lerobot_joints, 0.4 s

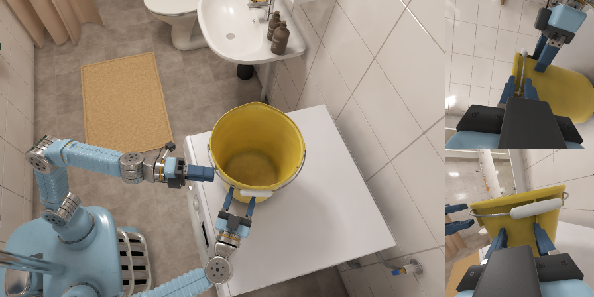R joints -8 39 4 46 67 48 -83, 734 -33 193, 54 84 8, 84 -54 0, 57. L joints -26 15 7 79 -78 13 -31, 651 29 246, 94 -35 -1, -1 1 -100, 22. Torso joints 236. Camera 601 -293 1051, 12 44 -89, 96 -26 0
{"right_j1.pos": -8.1, "right_j2.pos": 39.3, "right_j3.pos": 3.9, "right_j4.pos": 45.6, "right_j5.pos": 66.6, "right_j6.pos": 48.4, "right_j7.pos": -83.3, "right_grip.pos": 61, "left_j1.pos": -25.6, "left_j2.pos": 14.7, "left_j3.pos": 6.7, "left_j4.pos": 79.4, "left_j5.pos": -78.1, "left_j6.pos": 13.4, "left_j7.pos": -31.5, "left_grip.pos": 23, "t1.pos": 236.2}

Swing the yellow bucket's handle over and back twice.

{"right_j1.pos": -8.2, "right_j2.pos": 39.4, "right_j3.pos": 3.9, "right_j4.pos": 45.2, "right_j5.pos": 66.6, "right_j6.pos": 48.3, "right_j7.pos": -83.0, "right_grip.pos": 61, "left_j1.pos": -25.1, "left_j2.pos": 15.4, "left_j3.pos": 6.9, "left_j4.pos": 78.5, "left_j5.pos": -77.4, "left_j6.pos": 13.1, "left_j7.pos": -32.4, "left_grip.pos": 23, "t1.pos": 236.3}
